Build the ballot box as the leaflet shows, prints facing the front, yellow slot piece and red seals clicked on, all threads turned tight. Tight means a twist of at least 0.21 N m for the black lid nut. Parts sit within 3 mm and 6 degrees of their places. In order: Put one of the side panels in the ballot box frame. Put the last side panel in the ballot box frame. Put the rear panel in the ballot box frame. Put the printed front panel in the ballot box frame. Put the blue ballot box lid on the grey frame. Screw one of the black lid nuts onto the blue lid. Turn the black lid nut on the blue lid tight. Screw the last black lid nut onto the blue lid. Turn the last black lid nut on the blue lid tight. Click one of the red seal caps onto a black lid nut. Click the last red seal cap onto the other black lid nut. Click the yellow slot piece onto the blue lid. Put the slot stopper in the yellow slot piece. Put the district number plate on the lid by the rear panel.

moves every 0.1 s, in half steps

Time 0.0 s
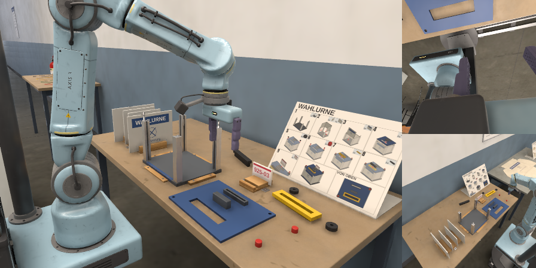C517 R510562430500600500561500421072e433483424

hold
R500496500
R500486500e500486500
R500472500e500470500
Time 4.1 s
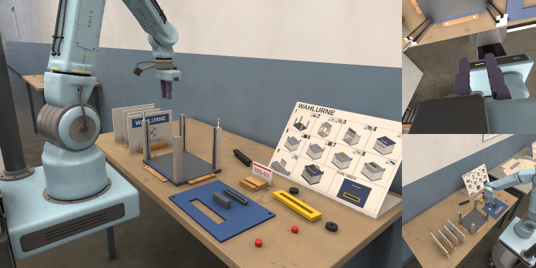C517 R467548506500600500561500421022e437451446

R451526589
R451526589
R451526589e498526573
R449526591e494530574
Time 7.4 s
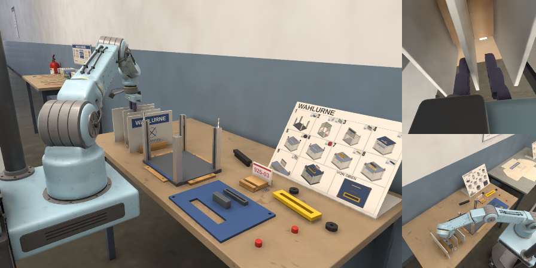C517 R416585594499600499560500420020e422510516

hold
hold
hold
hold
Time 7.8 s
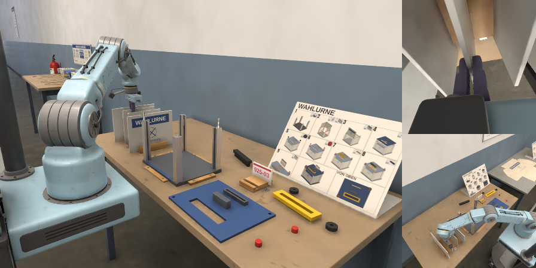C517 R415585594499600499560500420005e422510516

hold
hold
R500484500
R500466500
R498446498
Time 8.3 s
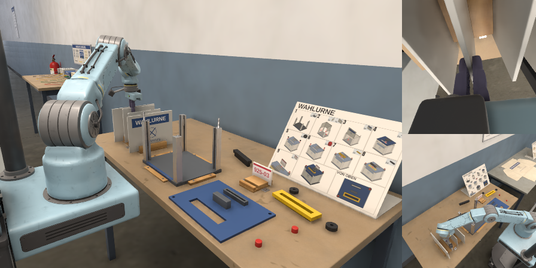C517 R415582594499600499560500420005e422509516

R495430495
R489412492
R485402490
R483398489
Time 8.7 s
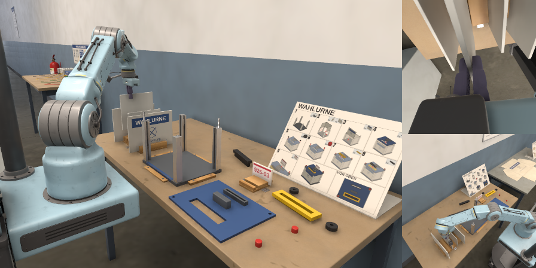C517 R413563593499600499560500420005e420501512

R484398487
R488398484
R493398479
R507406467
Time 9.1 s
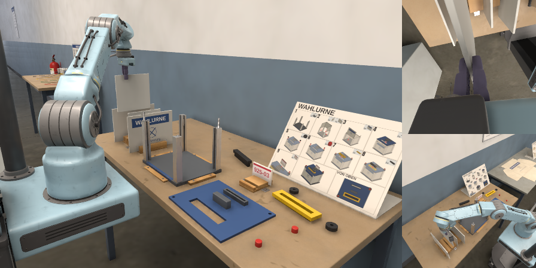C517 R411543590499600499560500420005e418493508

R524420451
R545440434
R557462424
R565482421
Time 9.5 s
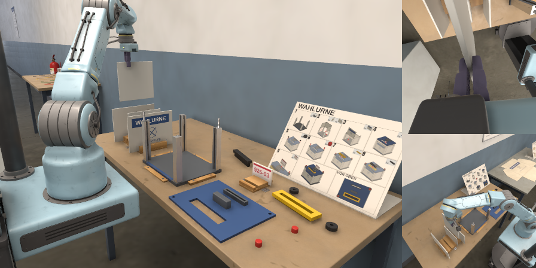C517 R418528578499600500560500420005e422477494

R567494422500500500500e538436425
R569500422
R571500422
R567500422
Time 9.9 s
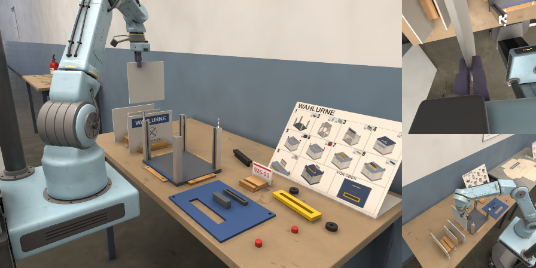C517 R435527558499600500560501420005e430464477

R567500422
R569500422
R569500422
R570500420
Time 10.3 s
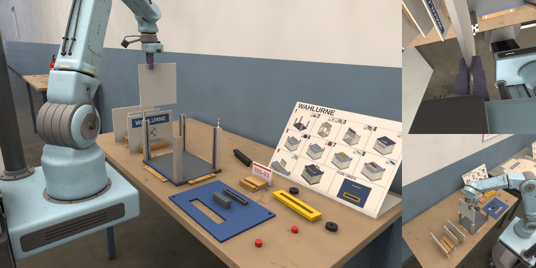C517 R450527541499600500561501420005e433457463

R569500422
R571502422
R569502424
R567500422
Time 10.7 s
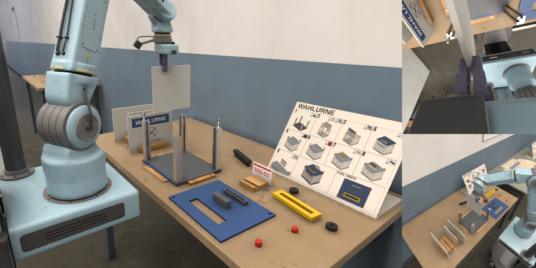C517 R466528524499600500560501420005e435453452

R569500422
R569500422
R569502422
R562502427
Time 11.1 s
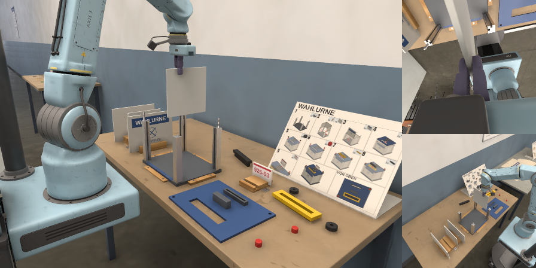C517 R482528507499600500560501420005e436451444

R555510438
R537530459
R517548480
R507548495
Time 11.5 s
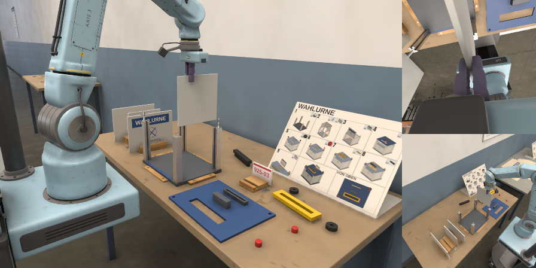C517 R490534498499600500561501420005e439451443

R502538498
R500520500
hold
hold
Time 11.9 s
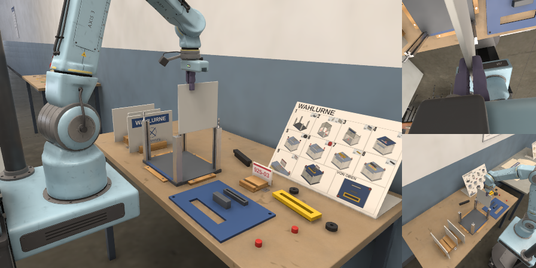C517 R491539497499600500560501420005e440452444

hold
R498502498500498500500
R498506498
R500510500
R500512500
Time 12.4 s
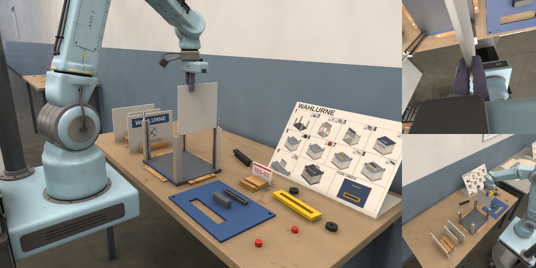C517 R490541497499600500561501421005e441452445

R500508500
hold
R500500500
hold
R500502500
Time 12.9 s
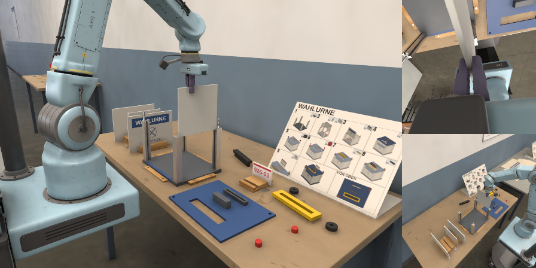C517 R490542497499600500561501421005e441452445

R500514500
R500530500
R500554500
R500576500
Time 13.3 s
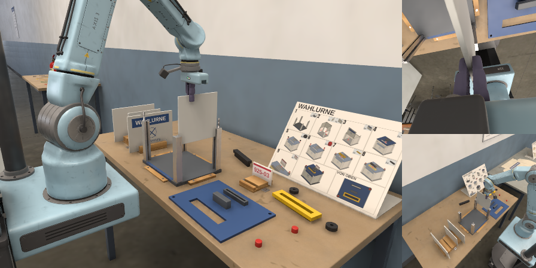C517 R490549497499600500561501421005e443453448

R500586500
R500588500
R500588500
R500586500
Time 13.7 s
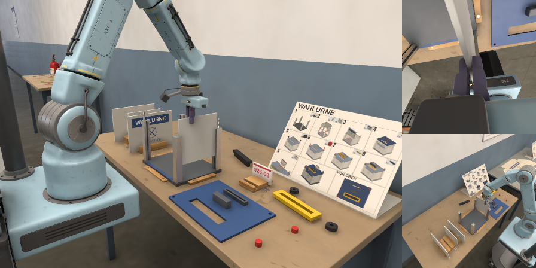C517 R490571497499600500561501421005e451458457

R500574500
R500558500
R500540498
R500524498
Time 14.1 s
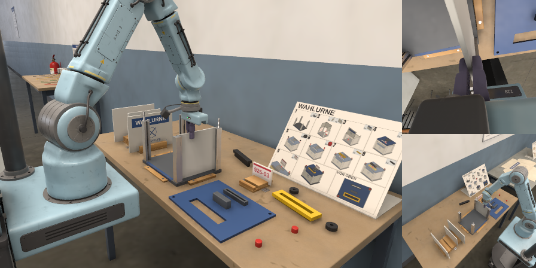C517 R491582497499600500561501421005e458464464

R500510500
hold
hold
R500502500500498500510
R500502500500498500508
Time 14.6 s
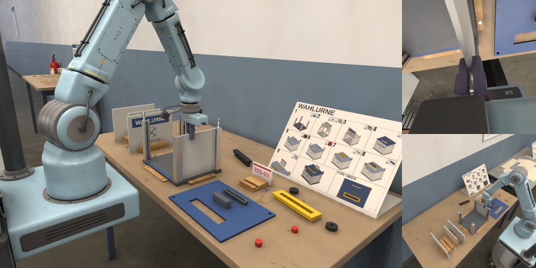C517 R490583497499600500561501421007e459464464

R500502500500500500500
hold
hold
hold
R498484502
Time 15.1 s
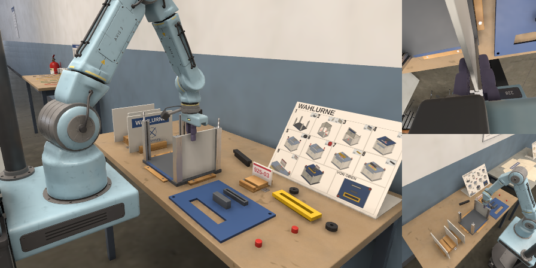C517 R490584497499600500561501421014e459465464

R497466504
R495450505
R492446511500500500508
R481464531
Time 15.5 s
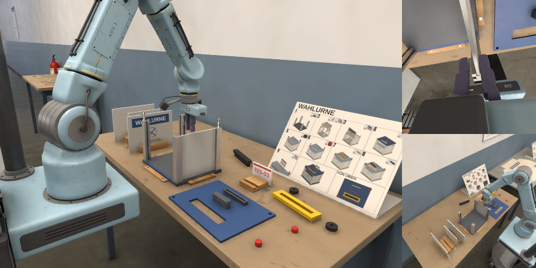C517 R489574499499600500561501421017e453460460

R465486555
R453500576
R446504585
R443504590
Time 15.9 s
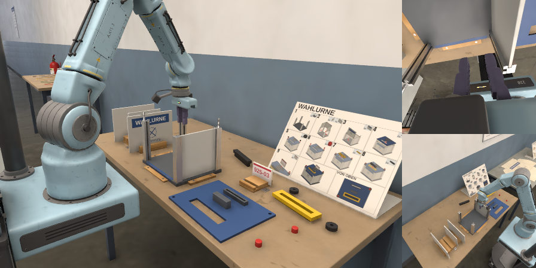C517 R479572514499600500561500421022e448462467

R445504592
R443504592
R443504590
R443502588
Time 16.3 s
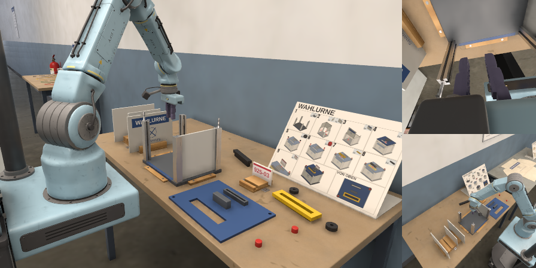C517 R466573534499600500561500421022e443467478

R443502590
R443504590
R445504590
R443504590
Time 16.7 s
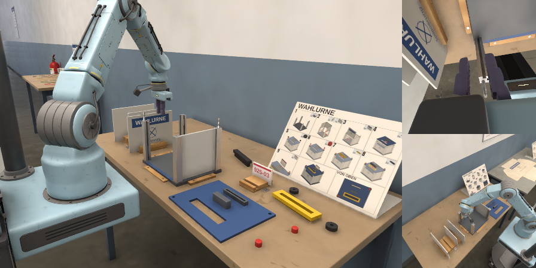C517 R455574551499600500561500421022e437474490

R443504590
R443504592
R443504592
R444504586
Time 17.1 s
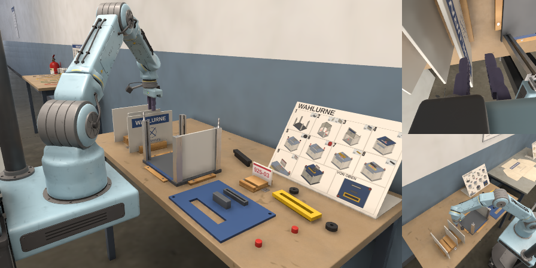C517 R441575573499600499561500421022e431486502

R446502583
R462502563
R475502541
R489500518
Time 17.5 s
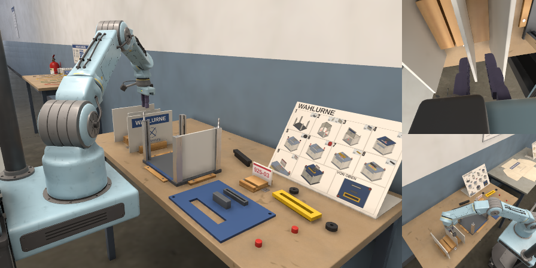C517 R432575586499600499561500421022e426498510

hold
hold
R500512500
R500526500500502500500
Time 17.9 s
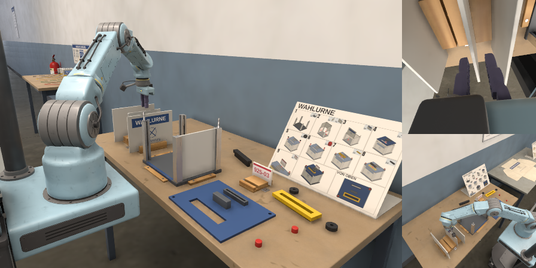C517 R431576588499600500561501421022e426499511

R502534500
R502536498
R502532498
R502524498
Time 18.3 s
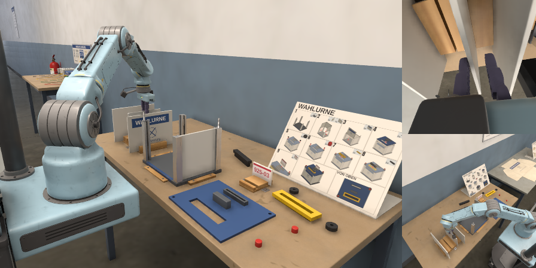C517 R431583588499600500560500420022e426501512

R502514498
hold
hold
R500498500502500500478
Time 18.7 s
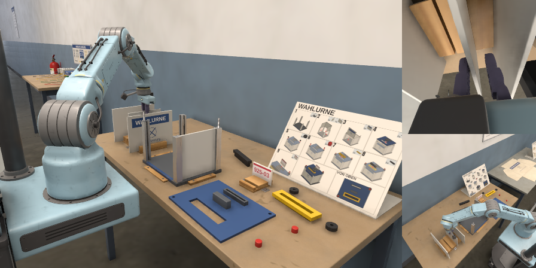C517 R432585587499600500560501420022e426502512

hold
R500500500500500500500
hold
hold
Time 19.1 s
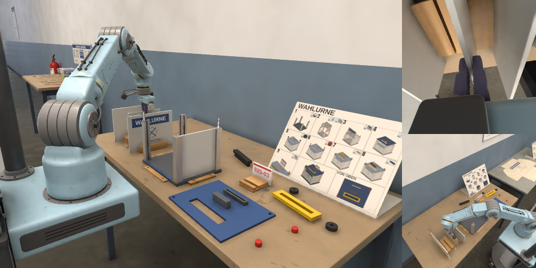C517 R432585587499600500560501420005e426502512

hold
hold
hold
R500486500
R500470500
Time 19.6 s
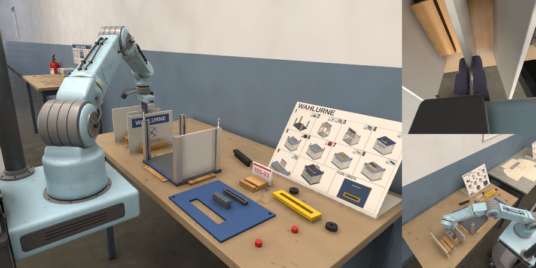C517 R432583587499600500560501420005e426501512

R500448500
R500432500
R500414502
R500404500
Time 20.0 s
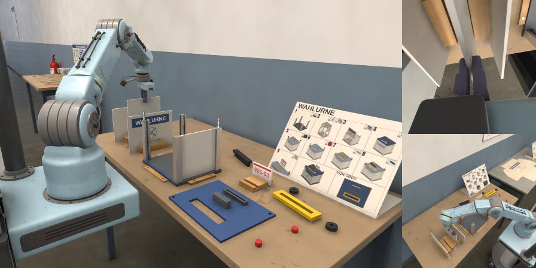C517 R432570588499600500560501420005e426496509

R500400498
R506400491
R518406479
R530414462
